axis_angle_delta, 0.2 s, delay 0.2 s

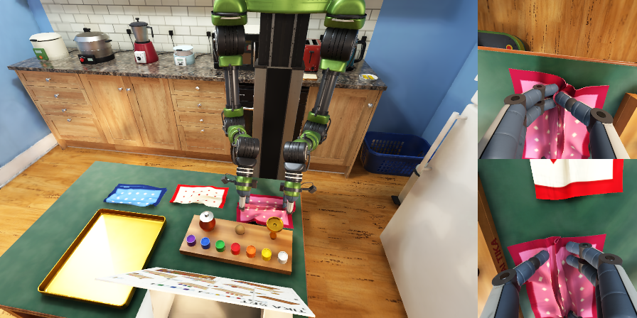R 551 -93 821, -1 0 -100, -100 1 1, 25, tips 0 -21 146, 12 21 147, -12 20 147. L 544 78 816, -2 0 -100, 100 1 -2, 0, tips 0 5 141, 12 -7 145, -12 -7 144. Base. Camera 1145 -21 1534, -77 -12 -63, -15 99 0

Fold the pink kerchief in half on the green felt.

right position: 0.0 0.0 -0.4; rotation: -0.14 0.99 -0.06 0.2; gripper: 1.9; thumb: 0.0 0.3 -0.1; index: 0.0 -0.2 0.0; middle: 0.0 -0.4 0.0
left position: 0.0 0.0 0.0; thumb: 0.0 -1.7 -0.9; index: 0.0 1.6 -0.7; middle: 0.0 1.6 -0.8
base: 0.0 0.0 0.0
